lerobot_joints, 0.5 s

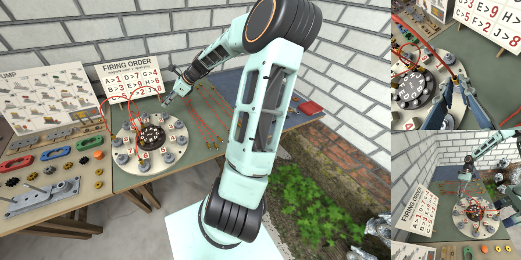R joints 43 33 36 101 30 45 -96, 591 24 125, 30 58 -76, 88 -47 -1, 16. Torso joints 308. Base. Camera -9 105 591, 60 -25 -76, -38 -92 0
{"j1.pos": 43.3, "j2.pos": 33.4, "j3.pos": 36.0, "j4.pos": 100.6, "j5.pos": 30.0, "j6.pos": 44.6, "j7.pos": -96.0, "grip.pos": 11, "t1.pos": 308.3, "forward.pos": 0.0, "left.pos": 0.0, "turn_left.pos": 0.0}

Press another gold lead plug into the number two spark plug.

{"j1.pos": 45.4, "j2.pos": 35.4, "j3.pos": 38.5, "j4.pos": 104.0, "j5.pos": 34.2, "j6.pos": 39.1, "j7.pos": -99.7, "grip.pos": 0, "t1.pos": 308.3, "forward.pos": 0.0, "left.pos": -0.1, "turn_left.pos": 0.0}
